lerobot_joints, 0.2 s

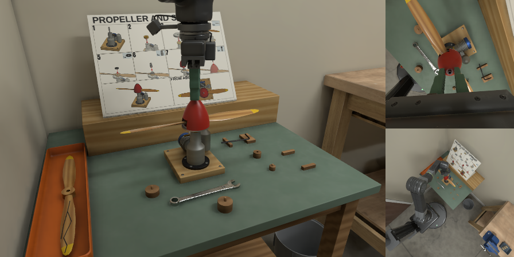R joints -27 42 73 0 65 142, 584 194 205, 0 0 -100, 91 -42 0, 18. Torso joints 494. Base. Camera 17 411 396, 85 -32 -42, -35 -94 -1
{"j1.pos": -27.0, "j2.pos": 41.8, "j3.pos": 73.4, "j4.pos": -0.1, "j5.pos": 64.9, "j6.pos": 141.9, "grip.pos": 17, "t1.pos": 493.9, "forward.pos": 0.0, "left.pos": 0.0, "turn_left.pos": 0.0}

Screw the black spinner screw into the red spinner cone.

{"j1.pos": -26.9, "j2.pos": 41.7, "j3.pos": 73.6, "j4.pos": 0.1, "j5.pos": 64.4, "j6.pos": 113.8, "grip.pos": 17, "t1.pos": 493.9, "forward.pos": 0.1, "left.pos": 0.0, "turn_left.pos": 0.0}
